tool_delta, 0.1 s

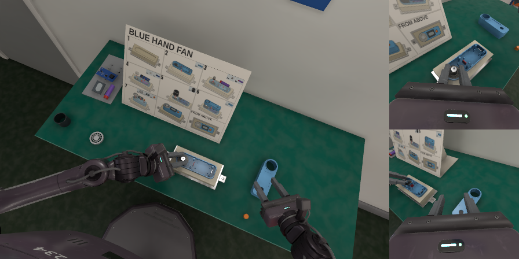R 260 658 96, -19 57 80, 97 0 22, 48. L 1 724 189, 73 62 30, 38 0 -93, 22. Base. Camera 776, 6 92 38, 100 -6 0

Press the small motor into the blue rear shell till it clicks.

R500500500 L503499498500500500508
